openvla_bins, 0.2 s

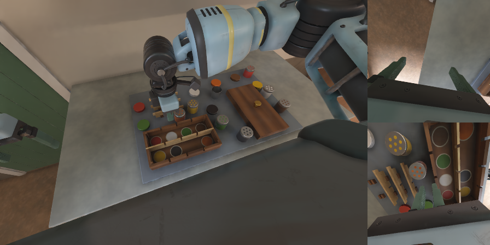R -51 -28 461, 1 53 85, 32 80 -50, 18. L -422 77 356, 0 53 85, 95 -28 17, 110. Base. Head -19 58. Camera 462, 0 -53 -85

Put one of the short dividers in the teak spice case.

113 106 143 127 128 128 42 128 128 128 128 128 128 255 128 128 128 128 128
